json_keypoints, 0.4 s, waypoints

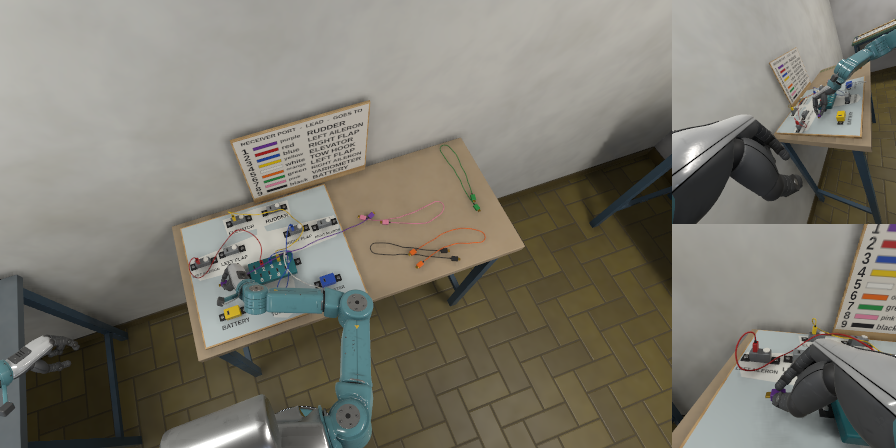R 608 5 53, 16 59 -80, 97 -24 2, 0, tips 11 37 123, 16 56 125, 7 45 63. L 471 389 242, -4 -31 -95, -75 63 -17, 15, tips 15 -26 124, 15 -68 125, 7 -44 75. Base. Camera 92 -227 1356, 41 -12 -90, -32 -95 -2
{"right": {"points": [589.2, -65.4, 148.2, 598.5, 7.1, 52.6, 617.9, 2.4, 53.0], "thumb": [10.8, 37.2, 123.5], "index": [16.0, 56.0, 125.4], "middle": [6.6, 45.2, 62.7]}, "left": {"points": [475.3, 425.6, 355.9, 457.3, 399.9, 238.8, 483.8, 377.6, 244.8], "thumb": [15.2, -25.8, 124.2], "index": [15.4, -68.0, 125.2], "middle": [6.6, -43.7, 74.7]}, "base": [0.0, 0.0, 0.000]}

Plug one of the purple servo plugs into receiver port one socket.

{"right": {"points": [585.0, -64.0, 114.0, 595.2, 19.1, 27.5, 614.7, 14.2, 27.4], "thumb": [12.1, 43.7, 121.6], "index": [17.4, 46.6, 121.9], "middle": [6.5, 45.3, 62.7]}, "left": {"points": [475.2, 425.7, 355.9, 457.1, 400.1, 238.7, 483.8, 377.6, 244.8], "thumb": [15.2, -25.5, 124.2], "index": [14.6, -67.8, 125.2], "middle": [6.6, -43.7, 74.8]}}
